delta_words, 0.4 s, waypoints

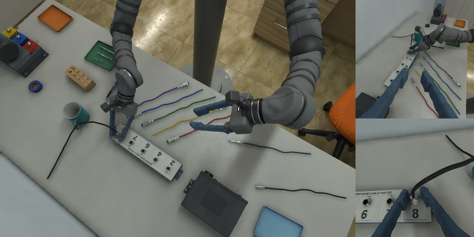R -289 835 235, -34 71 -62, -88 -1 47, 27. L 29 604 216, -79 60 13, 26 14 96, 30. Camera 897, -5 94 34, 100 5 0

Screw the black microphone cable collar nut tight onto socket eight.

R right 4 up 1 away 3 ccw 51 open 1 L right 0 tipaway 0
